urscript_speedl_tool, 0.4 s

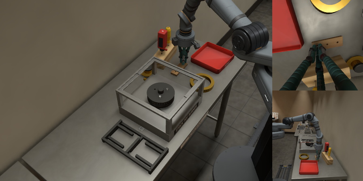R 201 1054 1232, 0 100 1, -15 1 -99, 10. Base. Camera 1087, -5 72 69, 100 7 0

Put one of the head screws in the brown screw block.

speedl(in_tool([-0.001, 0.000, 0.011, 0.00, 0.00, 0.00]), a=5)
rq_move(255)
set_base([0.000, 0.000, 0.000])
